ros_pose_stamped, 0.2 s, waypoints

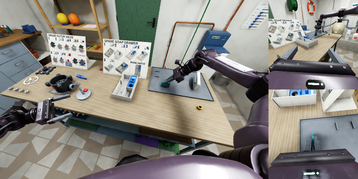R 590 -368 71, 25 56 -79, 91 -41 0, 7. L 456 277 137, 27 -96 -7, -96 -26 -11, 110. Base. Camera 133 -16 545, 66 -13 -74, -20 -98 0
right_pose: {position: {x: 0.5901, y: -0.3676, z: 0.0712}, orientation: {x: -0.794, y: -0.515, z: -0.273, w: 0.176}}
right_gripper: {position: 0.0068}
left_pose: {position: {x: 0.4559, y: 0.2768, z: 0.1374}, orientation: {x: 0.559, y: -0.473, z: 0.564, w: 0.383}}
left_gripper: {position: 0.1100}
base: {forward: 0.0000, left: 0.0000, turn_left: 0.000}

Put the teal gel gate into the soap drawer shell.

right_pose: {position: {x: 0.5902, y: -0.3676, z: 0.0768}, orientation: {x: -0.793, y: -0.515, z: -0.273, w: 0.175}}
right_gripper: {position: 0.0000}
left_pose: {position: {x: 0.4558, y: 0.2767, z: 0.1374}, orientation: {x: 0.558, y: -0.473, z: 0.564, w: 0.382}}
base: {forward: 0.0001, left: 0.0000, turn_left: 0.000}
